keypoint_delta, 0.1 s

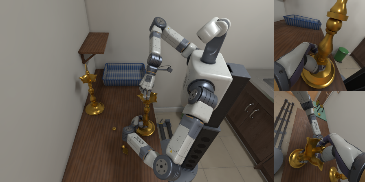R 92 603 667, 0 100 -1, -40 -1 -92, 16, tips 14 30 124, 23 61 126, 7 60 125, -10 43 56, -22 42 51. L 91 871 668, 71 63 31, 29 13 -95, 41, tips 16 -18 124, 24 -78 125, 6 -70 126, -10 -43 56, -22 -42 51. Base. Camera 1721, 2 64 76, 100 -4 0

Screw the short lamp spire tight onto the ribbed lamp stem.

R501500499494500486506500514t508517495i499490497m499494497r500500500l500500500 L501499500495498514503503485t503484498i499509499m500510497r500501500l501500500 B500500500
